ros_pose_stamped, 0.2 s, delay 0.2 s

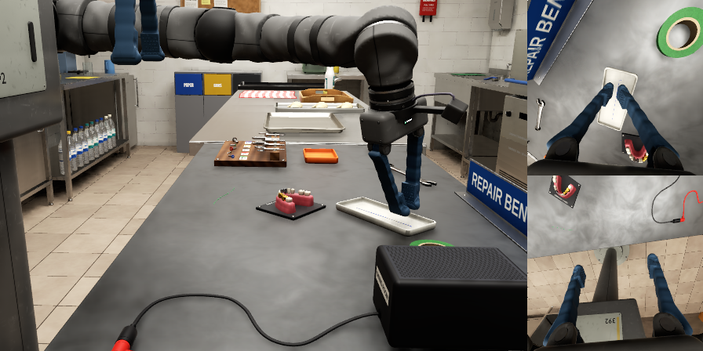R 327 -94 263, 0 0 -100, 5 -100 0, 124. L 706 -9 38, 21 15 -97, -75 -61 -25, 8. Camera 523 -754 273, -5 97 -25, 100 5 1
right_pose: {position: {x: 0.3269, y: -0.0941, z: 0.2627}, orientation: {x: -1.000, y: -0.023, z: 0.001, w: 0.001}}
right_gripper: {position: 0.1240}
left_pose: {position: {x: 0.7056, y: -0.0088, z: 0.0376}, orientation: {x: -0.896, y: 0.425, z: -0.063, w: 0.112}}
left_gripper: {position: 0.0080}

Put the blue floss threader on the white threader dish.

left_pose: {position: {x: 0.6804, y: 0.0006, z: 0.0986}, orientation: {x: -0.896, y: 0.425, z: -0.064, w: 0.113}}
left_gripper: {position: 0.0604}
